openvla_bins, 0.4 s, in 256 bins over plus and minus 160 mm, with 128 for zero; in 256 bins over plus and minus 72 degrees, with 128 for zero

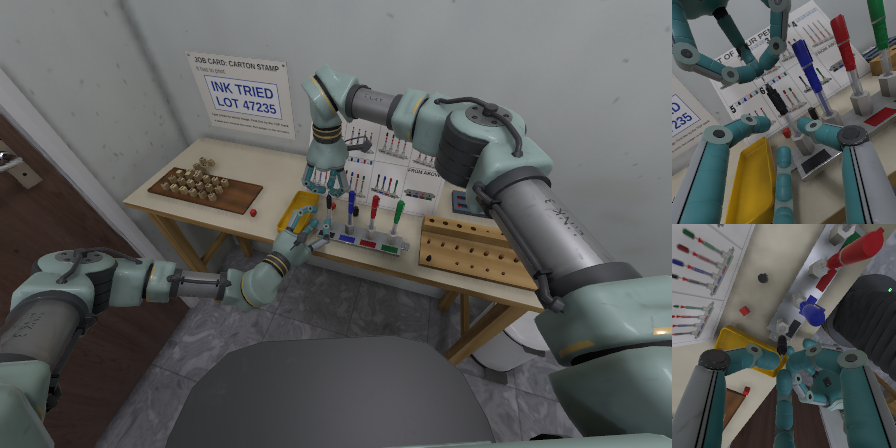R -18 -83 664, 0 67 75, -28 72 -64, 13, tips 0 -14 132, 12 7 132, -12 8 132. L -47 -12 693, 53 -63 56, 85 40 -35, 36, tips 0 26 146, 23 -13 146, -23 -13 147. Base. Camera 594, 0 -66 -75

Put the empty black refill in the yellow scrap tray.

128 130 131 128 128 128 7 128 131 128 125 125 128 131 125 128 128 128 128 128 128 128 65 128 128 128 128 128 128 128 128 128 128 128 128
